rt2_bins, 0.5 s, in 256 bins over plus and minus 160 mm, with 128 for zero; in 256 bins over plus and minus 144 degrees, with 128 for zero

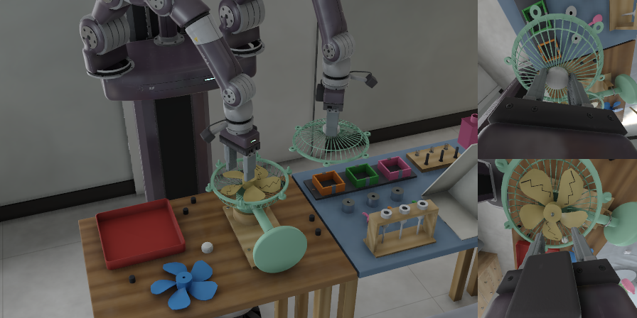R 422 63 917, 0 -1 -100, 90 43 0, 54. L 384 329 967, -1 0 -100, 87 -49 0, 42. Base. Camera 1607 -294 1792, -79 24 -56, 30 95 -3

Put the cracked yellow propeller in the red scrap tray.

0 119 145 100 128 128 128 107 128 128 128 128 128 128 169 128 128 128
